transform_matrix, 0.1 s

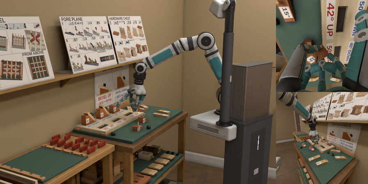R 458 380 926, 12 8 -99, 81 -59 5, 33, tips 0 -23 147, 110 -35 131, 14 20 147, -15 20 147, 20 6 93. Base. Camera -1107 1687 1473, 74 -63 -22, -65 -76 0
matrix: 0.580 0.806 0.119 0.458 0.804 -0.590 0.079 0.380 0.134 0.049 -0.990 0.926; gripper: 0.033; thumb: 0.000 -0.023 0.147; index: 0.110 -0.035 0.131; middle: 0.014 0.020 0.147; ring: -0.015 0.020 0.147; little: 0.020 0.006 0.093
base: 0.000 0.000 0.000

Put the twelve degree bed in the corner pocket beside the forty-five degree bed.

matrix: 0.405 0.907 0.117 0.456 0.902 -0.418 0.110 0.434 0.148 0.061 -0.987 0.924; gripper: 0.018; thumb: 0.000 -0.013 0.143; index: 0.111 -0.036 0.129; middle: 0.013 0.012 0.144; ring: -0.015 0.014 0.145
